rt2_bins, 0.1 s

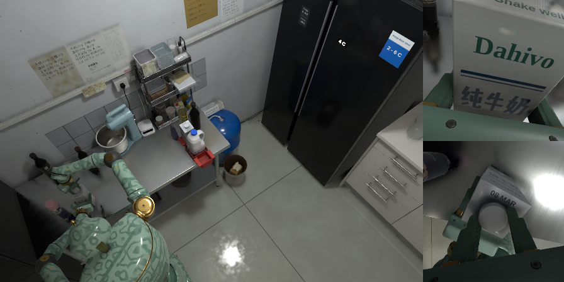R 570 -191 220, 2 2 -100, -5 -100 -2, 35. L 573 -192 101, 68 -66 -31, -70 -72 0, 70. Base. Camera -503 32 1771, 28 -47 -84, -89 -46 -3

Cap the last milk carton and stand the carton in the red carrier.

0 129 129 128 128 130 84 255 128 128 128 128 128 128 102 128 128 128
